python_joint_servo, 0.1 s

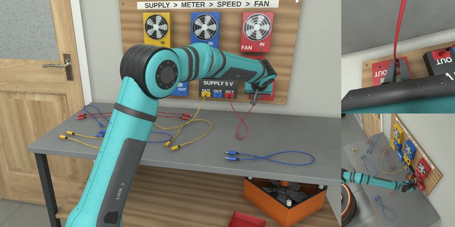R joints 12 23 83 42 39 -59, 1012 -111 100, 70 28 -66, -37 93 1, 12. Camera -181 -471 499, 76 53 -37, 57 -82 -2
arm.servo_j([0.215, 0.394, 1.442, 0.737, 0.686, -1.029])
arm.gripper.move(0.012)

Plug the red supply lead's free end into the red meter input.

arm.servo_j([0.212, 0.402, 1.435, 0.749, 0.674, -1.036])
arm.gripper.move(0.000)
